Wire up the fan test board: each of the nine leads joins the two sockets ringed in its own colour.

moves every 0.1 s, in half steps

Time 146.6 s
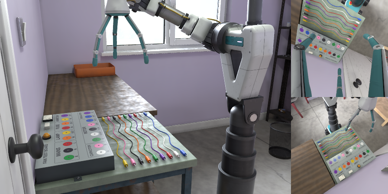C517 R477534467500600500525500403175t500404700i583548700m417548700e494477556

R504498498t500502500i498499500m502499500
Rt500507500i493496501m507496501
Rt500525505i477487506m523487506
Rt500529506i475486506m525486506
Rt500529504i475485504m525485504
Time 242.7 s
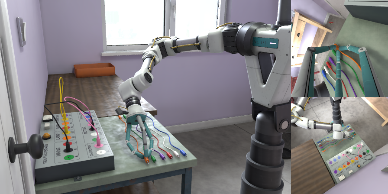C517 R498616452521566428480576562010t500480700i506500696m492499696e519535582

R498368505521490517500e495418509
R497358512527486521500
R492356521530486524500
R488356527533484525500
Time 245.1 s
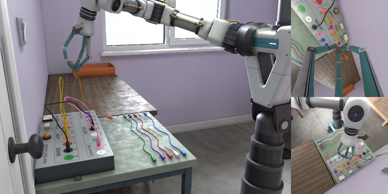C517 R425547503462591517427459554010t500480700i506500696m492499696e511492562

R420594496533484529500
R445616494532484528500e475556474
R470632491532482528500e478560485
R488636492529484527500e485562491
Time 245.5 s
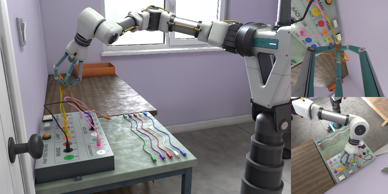C517 R414565503447580529430440539010t500480700i506500696m492499696e507499557

R499624494521486519500e487560495
R503606497512492512500e488552492
R504584498
R504568498
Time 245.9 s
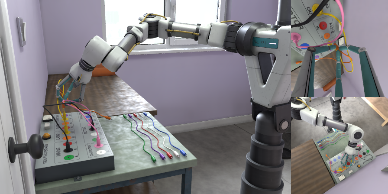C517 R413582503441574532433433531010t500480700i506500696m492499696e505507555

R504556498
R504546498
R504534498
R502518499
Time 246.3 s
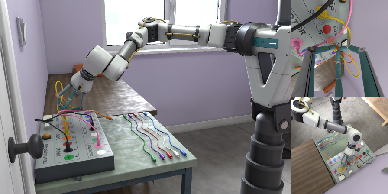C517 R414589502441574532433433531010t500480700i506500696m492499696e505512555

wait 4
R504498498
hold
hold
R502510499506500504500
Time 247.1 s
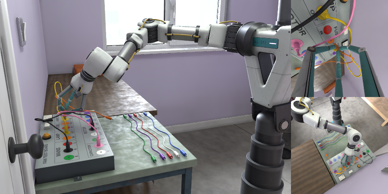C517 R414590502441574532433433531010t500480700i506500696m492499696e504513555

R504520498509500505500
R504524498509500505500
R501520497
R502516499
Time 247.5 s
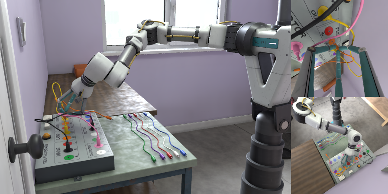C517 R413594502439572534434430528010t500480700i506500696m492499696e504515553

R504514500501500502500e498506496
R504512498
R505512498
R505512498
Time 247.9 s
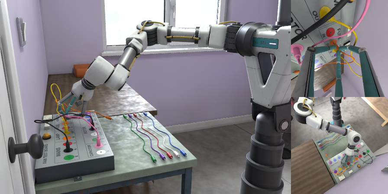C517 R414596503439571535435430528010t500480700i506500696m492500696e503515552

R505516498
R506520499
R508522499
R508526499
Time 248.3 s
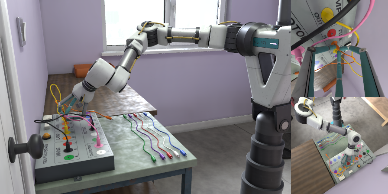C517 R414598502438571535435429528011t500480700i507503696m493503697e503517552

R510524498
R510528498
R511532500
R511534500
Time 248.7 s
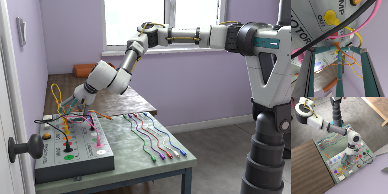C517 R415599502438570535436429528014t500480700i506507696m492507697e503518552

R511536500
R507534501
R505532502
hold
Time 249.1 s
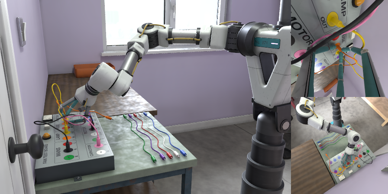C517 R416600501437570535436428528019t500480700i506511696m492511697e503519551

hold
R504534505
R505538507
hold
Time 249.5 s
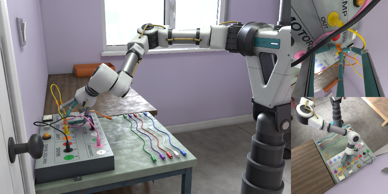C517 R416601502437569535436428528020t500480700i506512697m492512697e503519551

hold
R506530504
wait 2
R505514502t500502500i506495503m495495502e500496500
R502498499t500507498i500491500m502491499e500490500
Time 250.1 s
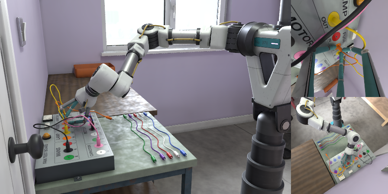C517 R416601502437570535436428528020t500481699i507513697m492513697e503519552

R502494499t500507498e500490500
R502490499t500500501i506497502m495497502e501492502
R509486496i508497503m493497502e501492502
R515474494i509497502m493498502e502486505
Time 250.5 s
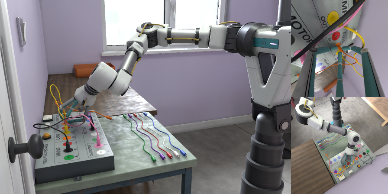C517 R416601502438571535435430528017t500485699i511510699m488509699e503518552

R513436494499496494500t500499500i503498500m497499500e506466515
R509398496499490487500i500500499m500501500e510448524
R504368500497486479500i498501500m501501500e514430527
R503356503498482475500e517426528
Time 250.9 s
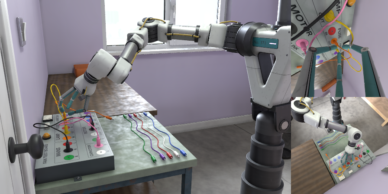C517 R417588501441574532430433526022t500483700i515508699m485508700e505510555

R504354505498480470500m501500500
R506352508498480470500
R510354513497480469500e519436513
R515356520497480469500e521438513
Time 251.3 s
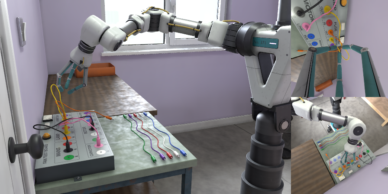C517 R418566502451583525418446518021t500483700i515508700m485508700e508499558

R525362533497478469500e522440516
R539372549498478470500e528446529
R554392568498478470500
R566414585498480470500
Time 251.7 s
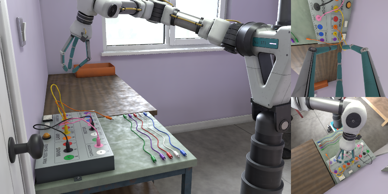C517 R422548507461590519409459510021t500483700i515508700m485508700e513490563

R575444596499480468500
R580472602499480468500
R582506602499480468500
R580532598498480470500e543528584
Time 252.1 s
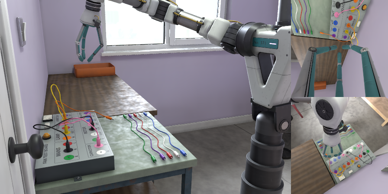C517 R436541524477596514403477498021t500483700i515508700m485508700e519490576

R572562589497480469500
R560586576497480469500
R545608557499478468500
R531622541499478468500
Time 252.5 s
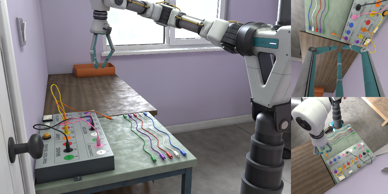C517 R447553537492599510401493487021t500483700i515508700m485508700e524496586

R520630526500478470500e487546501
R513634519498480470500e480542489
R507638512498480470500e469540474
R503638507498480470500
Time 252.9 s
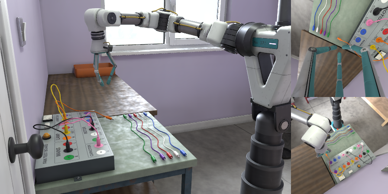C517 R451574541508599509404510475021t500483700i515508700m485508700e522502585

R501640502498480470500
R500636500497480473500
R500620500497486479500
R502596499e475540467
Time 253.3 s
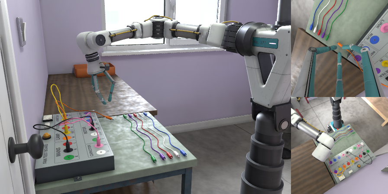C517 R451596541523597510409525465021t500483700i515508700m485508700e515510578

R502562499
R503534501
R502512499
hold
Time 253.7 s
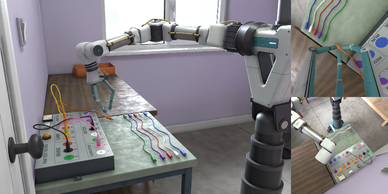C517 R451604541524597510410526464021t500483700i515508700m485508700e514513576

hold
hold
R501510506500498500500
R497522512
R497534512
